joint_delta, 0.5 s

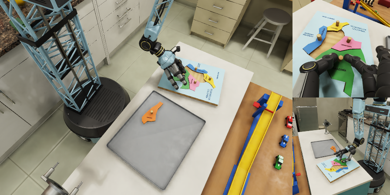R joints -19 82 1 115 13 -68 83, 662 161 851, 79 6 -61, 19 -97 15, 15, tips 0 -21 176, 30 99 175, 0 17 178, -30 98 175. Torso joints 805. Camera 779 -567 1698, -23 48 -85, 90 44 0

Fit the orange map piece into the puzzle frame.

R497483495518498500506511t500496500i500524483m500507500r500525483
